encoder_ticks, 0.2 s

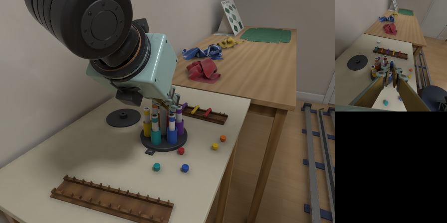R joints -20 45 113 -57 55 153, 719 -2 149, 5 -71 -70, -100 -8 1, 9. Torso joints 147. Camera 497 432 407, 40 -77 -50, -89 -45 -2
1825,2560,3328,1397,2674,3785,9,147

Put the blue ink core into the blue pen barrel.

1826,2557,3330,1396,2668,3784,0,147
